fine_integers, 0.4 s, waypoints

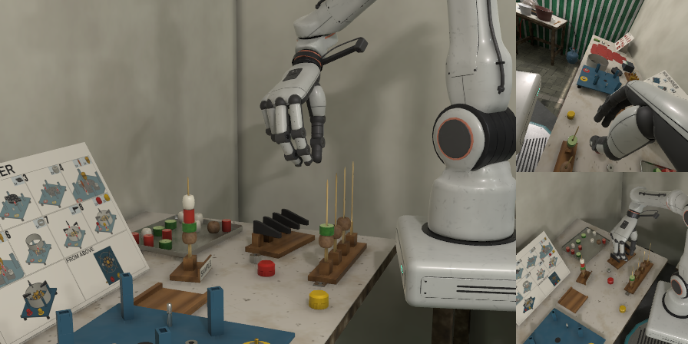R 362 -126 251, -18 15 -97, 50 87 4, 29, tips 21 41 177, 33 91 178, 9 91 178, -14 57 94, -31 56 84. Base. Camera 278 1291 522, 13 -97 -21, -99 -13 0
36193,-12614,25110,-7454,-28260,-1499,2866,2144,4135,17722,3335,9113,17836,924,9148,17795,-1397,5725,9351,-3058,5552,8427,0,0,0

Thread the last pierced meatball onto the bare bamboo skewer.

43913,-18356,22679,-13762,-26169,-2610,2923,2136,4146,17722,3332,9107,17837,922,9067,17796,-1403,5716,9353,-2989,5536,8349,-13,4,-1
